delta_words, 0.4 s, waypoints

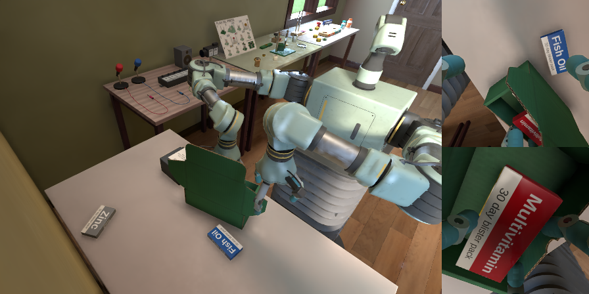R 38 642 613, 0 100 0, 47 0 88, 62, tips 0 -46 147, 29 18 146, -31 18 146. L 150 511 425, 3 100 3, -61 5 -79, 104, tips 0 60 147, 52 -30 147, -52 -30 147. Base. Camera 763, 3 64 77, 100 -4 0

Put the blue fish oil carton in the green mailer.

R right 5 near 3 tipaway 0 close 15t500511498i496493498m506492497 L left 58 down 66 near 61 cw 4 open 1t500500500i500500500m500500500 B500500500
